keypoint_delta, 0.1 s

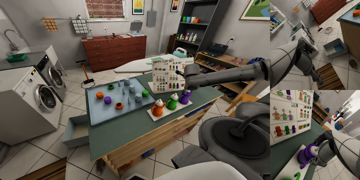R 406 453 525, 1 100 0, 86 0 52, 54, tips 13 18 134, 26 88 135, 7 88 135, -11 47 60. L -636 327 10, 0 100 0, 46 0 -89, 104, tips 9 10 133, 25 -112 135, 6 -113 135, -11 -113 131. Base. Head -27 40. Camera 578, 0 64 77, 100 0 0

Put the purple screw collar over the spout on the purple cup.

R499500502512500508490500486t500522496i499488499m500489498r500500500 L501500501499499499499499499 B500500500
